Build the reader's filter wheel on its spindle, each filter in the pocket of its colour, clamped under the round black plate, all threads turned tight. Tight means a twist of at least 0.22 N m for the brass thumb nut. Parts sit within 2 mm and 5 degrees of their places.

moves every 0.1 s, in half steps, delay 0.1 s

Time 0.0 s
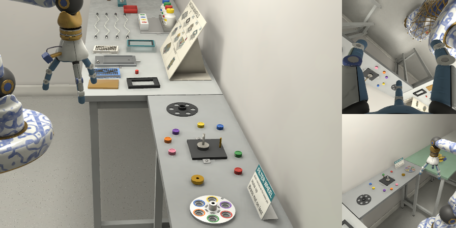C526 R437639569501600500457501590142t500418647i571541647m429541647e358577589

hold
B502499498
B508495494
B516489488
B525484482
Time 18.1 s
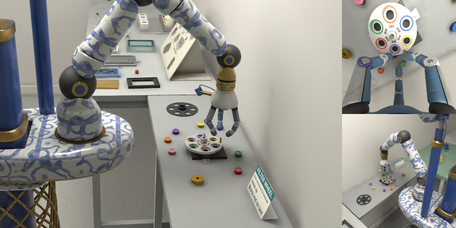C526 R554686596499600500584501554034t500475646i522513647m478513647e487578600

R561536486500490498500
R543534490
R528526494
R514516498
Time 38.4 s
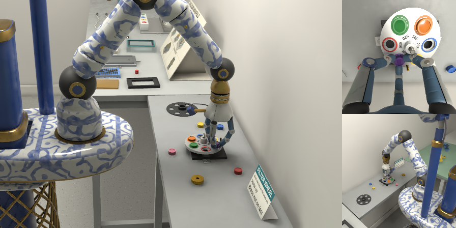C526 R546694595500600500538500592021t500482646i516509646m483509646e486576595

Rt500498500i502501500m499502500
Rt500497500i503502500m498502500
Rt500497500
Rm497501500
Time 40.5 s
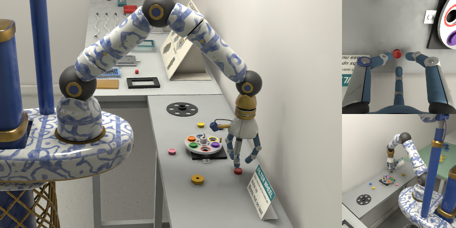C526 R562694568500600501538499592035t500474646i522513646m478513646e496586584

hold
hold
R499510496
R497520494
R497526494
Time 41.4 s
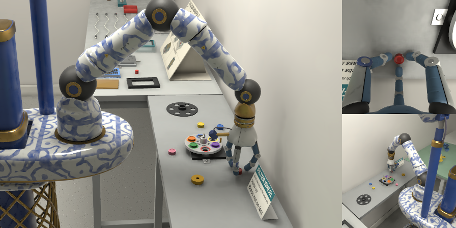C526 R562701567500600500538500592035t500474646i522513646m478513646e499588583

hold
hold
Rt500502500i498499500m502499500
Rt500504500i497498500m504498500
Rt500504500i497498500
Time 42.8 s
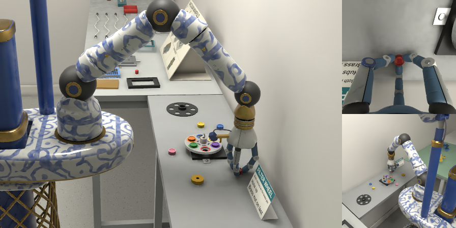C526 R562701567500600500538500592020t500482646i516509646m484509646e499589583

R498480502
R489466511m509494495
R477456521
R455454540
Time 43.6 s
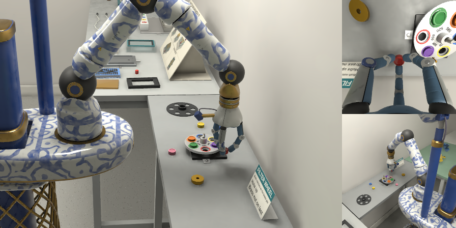C526 R547688580501600500538500592020t500482646i516509646m485509646e482574590

R453500542
R467504528
R480506517
R491504507
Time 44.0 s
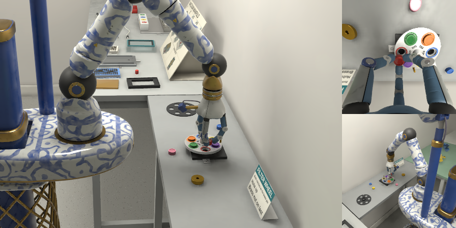C526 R538689588501600500538500592020t500482646i516509646m485509646e477571592

hold
hold
hold
R500506500
R500514500
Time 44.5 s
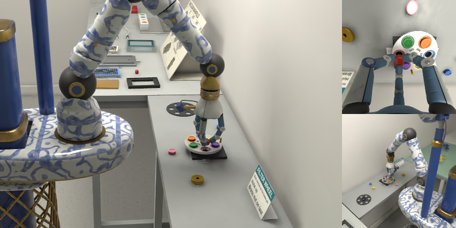C526 R537689589500600500538500592020t500482646i516509646m485509646e477571593

R500520500
R500520500
R500516500
R500512500
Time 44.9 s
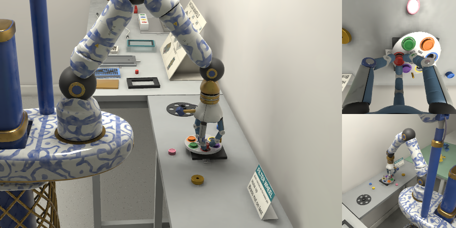C526 R537693589500600500538500592020t500482646i516509646m485509646e480573593

hold
hold
hold
Rt500504498i495498498m505497498
R500500500t500499500i499500500m501500500
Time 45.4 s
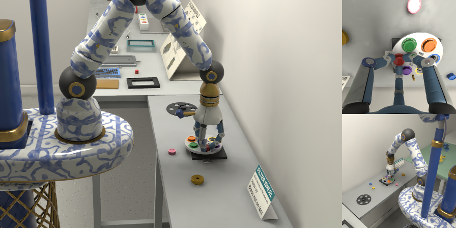C526 R537694589500600500538500592020t500482646i516509646m485509646e481573593

Ri501500500m499500500
Rt500499500i502501500m499501500
Rt500498500m498501500
Rt500498500i502501500
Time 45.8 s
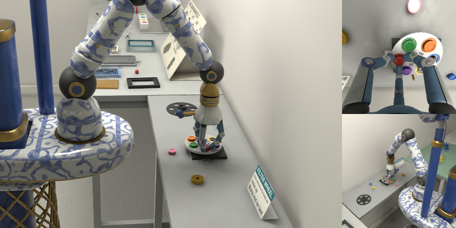C526 R537694589500600500538500592024t500480646i518510646m483510646e481573593

Rt500498500m498501500
Ri500500499
R500496500
R500488500
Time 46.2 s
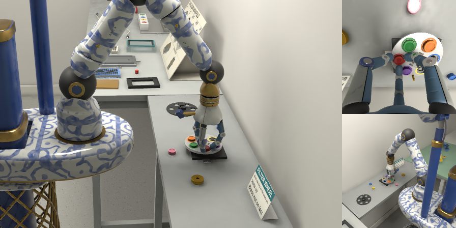C526 R537694589500600500538500592027t500478646i518510645m481511646e480573593

R500472502i501501501
R499456508t500499500m499500500
R499450524t500497500i503502501m497502500
R500452546i503502501
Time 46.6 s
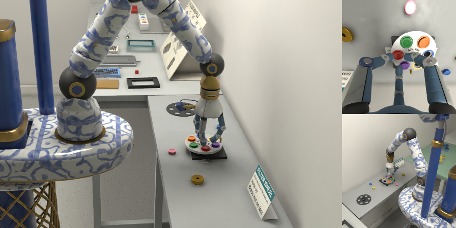C526 R537686591500600500538500592029t500477646i519511646m480511646e475570593

R501462566
R499476585
R498490595
R499502599
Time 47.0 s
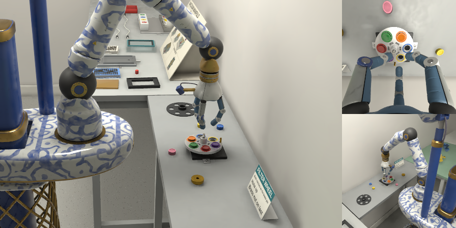C526 R537680608500600500538500592034t500475646i522512647m478513646e472569598

R498514597
R498524595
R498532591e520520548
R499538583
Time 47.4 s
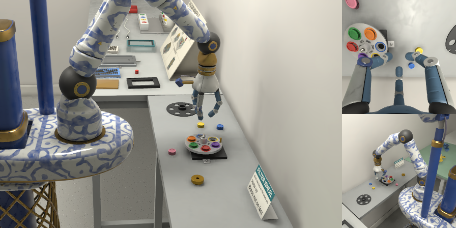C526 R536685629500600500538500592034t500475646i522513647m478513646e476572607

R499538567
R498536551
R498530534
R499520522
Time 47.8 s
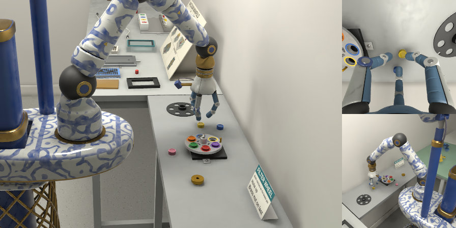C526 R536693641500600500538500592034t500475646i522513647m478513646e480577615

R499510510
hold
hold
hold
R502510498
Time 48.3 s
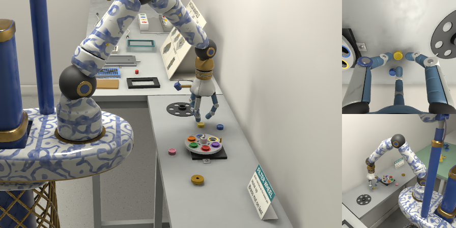C526 R536694643500600500538500592034t500475646i522513647m478513646e481578615

R503520496
R503526496
R500526498
R500522500
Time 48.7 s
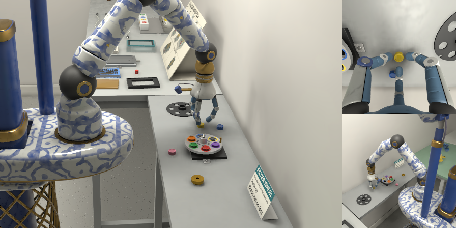C526 R536699642500600500538500592034t500475646i522513647m478513646e483580616

R500516500
R500508500
hold
hold
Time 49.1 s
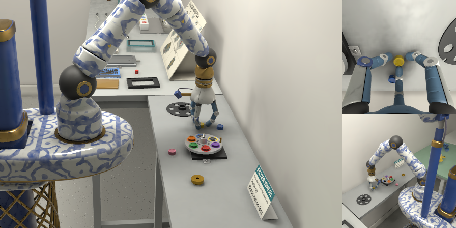C526 R536702642500600500538500592034t500475646i522513647m478513646e484581617

Rt500505500i495497500m504498500
hold
Rt500505500i495497500m504497500
Rt500505500i495497500m504497500
Rt500505500i495497500m504497500
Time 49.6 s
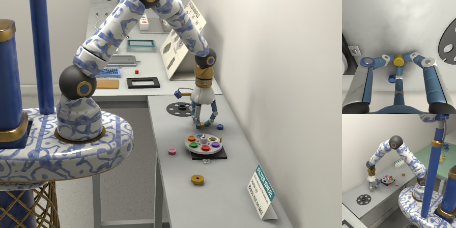C526 R536702642500600500538500592024t500480646i517510647m482511646e484581617

Rt500499500i497498500m500499500
Rt500503498i495497497m504498498
Rt500507497i491495495m508495496
Rt500510496i489494494m512494494
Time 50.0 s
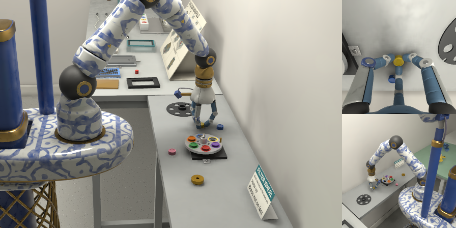C526 R536702642500600500538500592021t500481646i515508647m483510647e484581617

Rt500508497i491495495m510495495
R500496500t500507497
R500488500
R501476494
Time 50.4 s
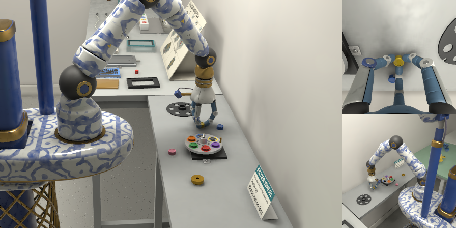C526 R536700642500600500538500592020t500482646i515508646m484510646e484580617

R502464486
R506458467
R513458444i490495495m509494495
R516464423t500508496i490494495
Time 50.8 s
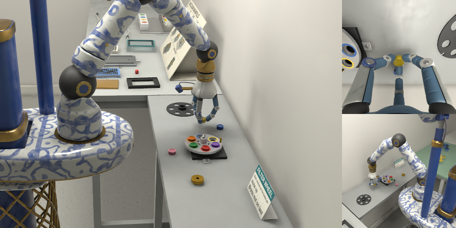C526 R538692635500600501538499592020t500482646i515508646m484510646e481576611

R519472413m510493495
R519480411498500500500
R517490415
R515496427
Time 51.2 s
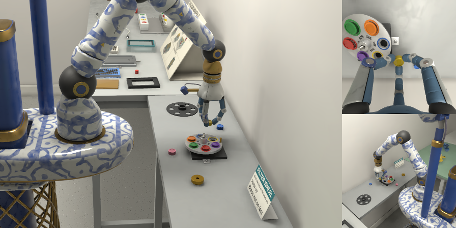C526 R542688616500600500538500592020t500482646i515508646m484510646e480573603

R512502440
R510506456
R507506473
R502504488
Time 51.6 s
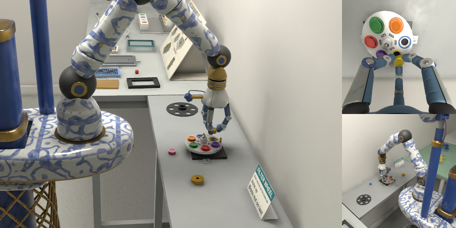C526 R544689606500600500538500592020t500482646i515508646m484510646e482574599

R501502496
hold
hold
hold
R500506500
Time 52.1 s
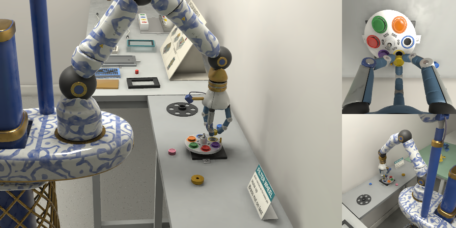C526 R544689606500600500538500592020t500482646i515508646m484510646e482574599

R500514500
R500518500
R498518500
R498516500
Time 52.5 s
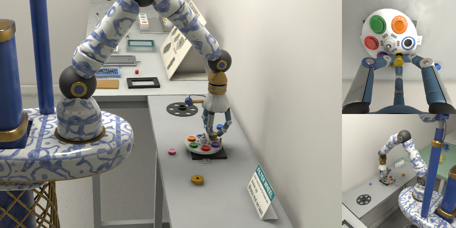C526 R544693606500600500538500592020t500482646i515508646m484510646e484575599

R500512500
R500506500
R500502500
hold
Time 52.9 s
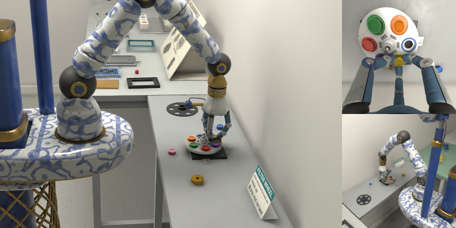C526 R544694606500600500538500592020t500482646i515508646m484510646e485576599

hold
Rt500504499i495497498m505496498
Rt500501500i499500500m501500500
Rt500499500i501501500m499501500
Rt500499500i502501500m499501500
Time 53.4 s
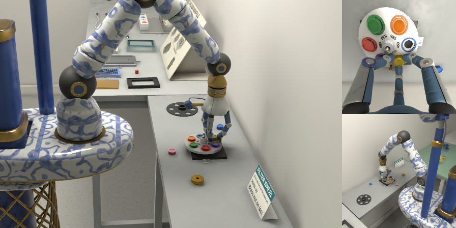C526 R544694606500600500538500592022t500481647i515509647m482510647e485576599

Rt500498500i502501500m498501500
Rt500498500i502501500
Rt500498499i502501500
Ri502501500
Ri502501500m499501500
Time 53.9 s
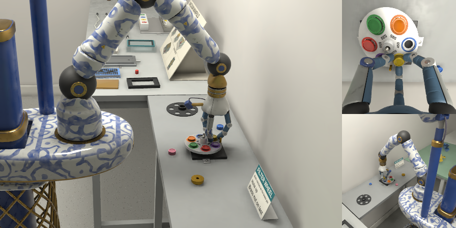C526 R544694606500600500538500592026t500478646i517510646m481511646e485576599

Ri502501500
R500496500i501500500m498501499
R500488500m499500499
R501480504i501501500m500499500
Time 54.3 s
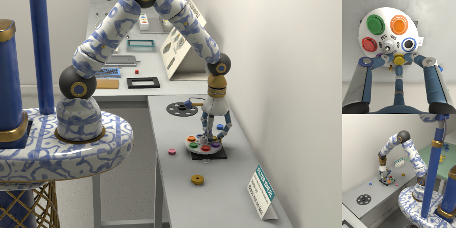C526 R544694606500600500538500592028t500478646i519511646m480512646e484576599

R504474512t500499501m500500501
R508476529t500497501i503502500m498501501
R514486549
R519496568
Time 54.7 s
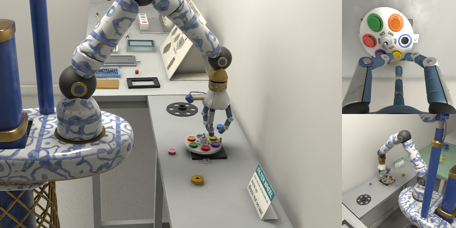C526 R545689610500600500538500592031t500476647i521512646m479512646e483575601

R523504582t500499500
R523510588e520528546
R523514582e520530546
R521516570
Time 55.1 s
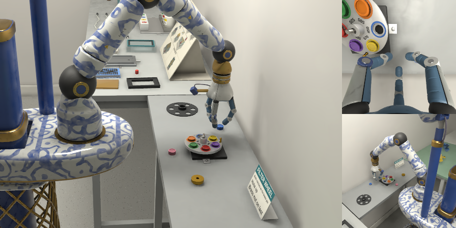C526 R550690628500600499538501592034t500475647i522513646m478513647e487581610

R515516556
R511514541
R507510525
R504506514
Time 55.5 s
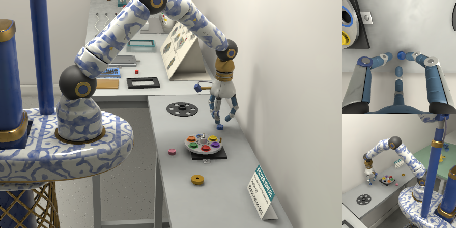C526 R553694639500600499538501592034t500475647i522513646m478513647e490585615

hold
hold
hold
hold
R500510498
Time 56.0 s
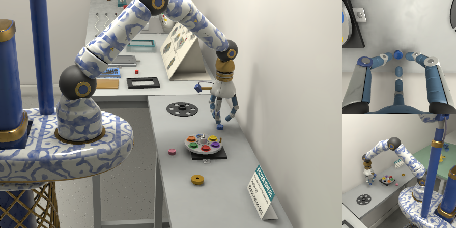C526 R554694640500600500538500592034t500475647i522513646m478513647e491586616

R501520496
R501526496
R500526498
R498522500
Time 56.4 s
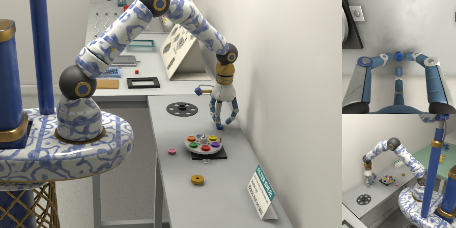C526 R554698639500600500538500592034t500475647i522513646m478513647e493588616

R500516500
R500508498
hold
hold
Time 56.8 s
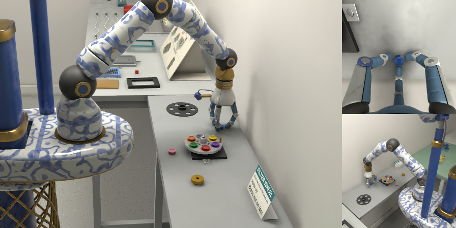C526 R554701639500600500538500592034t500475647i522513646m478513647e493589616

Rt500503500i498499500m503499500
Rt500505500i496498500m505498500
Rt500505500
Rt500505500i496498500m504497500
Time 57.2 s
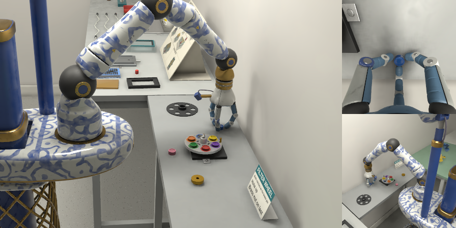C526 R554701639500600500538500592027t500479647i519511646m482511647e493589616

Rt500505500i496498500m504497500
Rt500505500i496498500m504497500
Rt500501499i499499499m502499499
Rt500504498i495497498m506497497
Rt500507496i491495495m510494494
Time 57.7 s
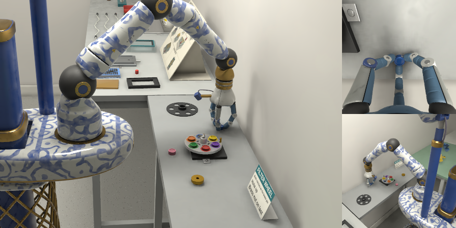C526 R554701639500600500538500592022t500482647i517510647m484510647e493589616

Rt500509496i489494494m511493494
R500498500
R500490500i490494495
R498478498
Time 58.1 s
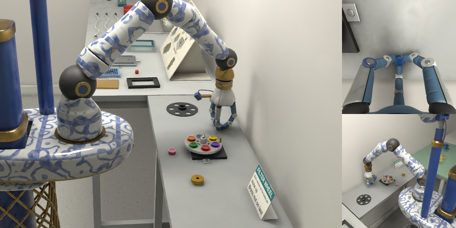C526 R554701639500600500538500592020t500483646i516510646m484509646e493588616

R490464487
R480454470
R465454446
R454460425
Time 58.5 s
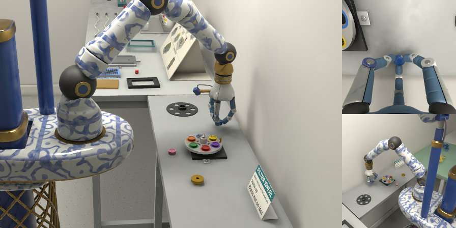C526 R551693635500600500538500592020t500483646i516510646m484509646e487581611

R447472416
R445482414
R452494428
R464502442
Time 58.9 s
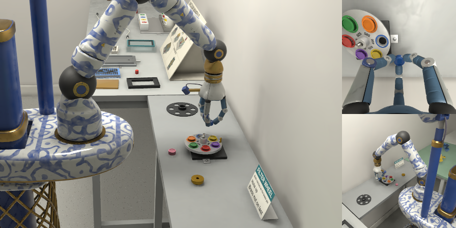C526 R540688617501600500538499592020t500483646i516510646m484509646e477572602

R477506461
R485504478
R493502491
hold
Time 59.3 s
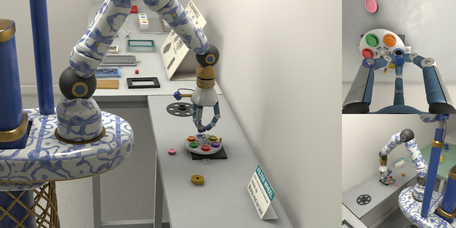C526 R535689610501600500538500592020t500483646i516510646m484509646e475571600

hold
R500500500
hold
R500508500
R498516500i491493496m511495495
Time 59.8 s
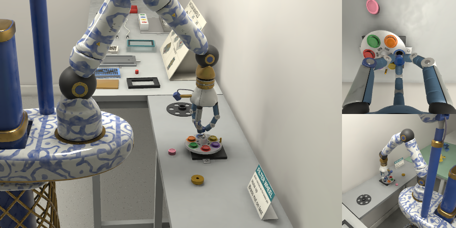C526 R535689610500600500538500592020t500483646i516510646m484509646e476571600

R498518500
R500518498
R500516500
R500512500
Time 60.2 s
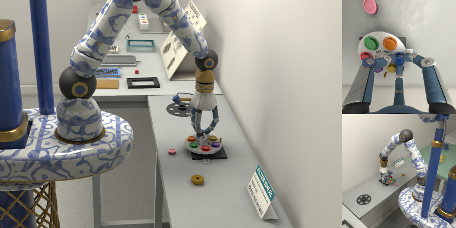C526 R535693610500600500538500592020t500483646i517509646m485509646e478572600

R500506500i490494495m509493495
hold
hold
hold
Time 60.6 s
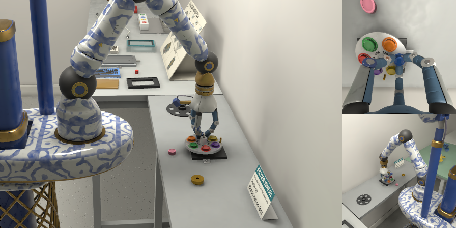C526 R535694610500600500538500592020t500483646i517509646m485509646e479573600

Rt500504498i495497498m505497498
Rt500501500i500499500m501500500
Rt500499500i501500500m499501500
Rt500499500i501501500m499501500
